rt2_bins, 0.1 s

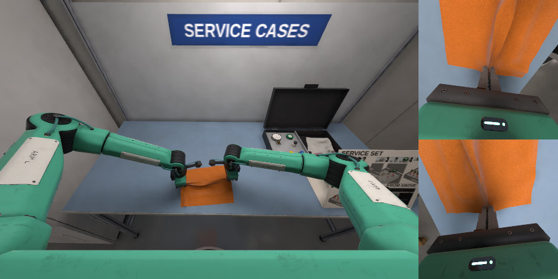R 509 -104 38, 0 -1 -100, 99 14 0, 2. L 478 136 37, 1 0 -100, -99 -15 -1, 3. Base. Head 0 46. Camera 138 0 724, 70 0 -72, 0 -100 0

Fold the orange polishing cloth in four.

0 126 128 138 127 130 127 255 127 127 138 128 129 127 255 128 128 128 128 128
